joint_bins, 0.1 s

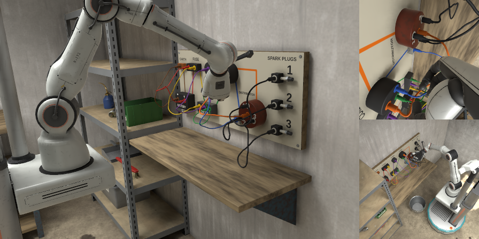R joints 20 23 98 41 79 40, 719 41 1108, 43 90 4, 7 1 -100, 17, tips 24 40 154, 24 94 156, 9 62 105, -14 58 93, -31 56 84. Torso joints 513. Base. Camera -118 -1049 1315, 49 83 -26, 85 -52 -7

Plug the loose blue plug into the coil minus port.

133 118 138 125 132 125 32 128 128 128 128 128 128 128 128 128 128 128 128 129 127 128 128 128 128 128
